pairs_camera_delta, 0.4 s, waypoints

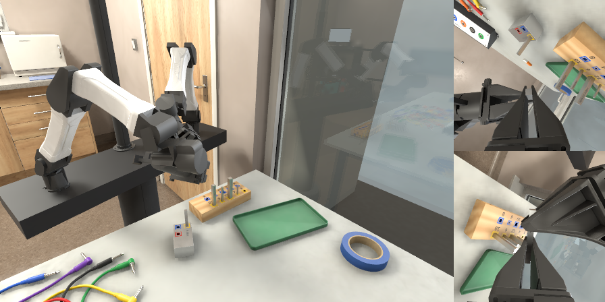R -109 59 765, 41 26 88, 22 -96 19, 7. L -138 57 782, 46 75 -47, 43 27 86, 7. Camera 1323, 0 -90 -43

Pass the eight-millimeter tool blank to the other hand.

R: position x=+0 y=+0 z=+0 rotation rx=+0.1 ry=+0.0 rz=+0.1 grip=-5 | L: position x=+0 y=-1 z=-2 rotation rx=-0.3 ry=+0.0 rz=+0.0 grip=+15
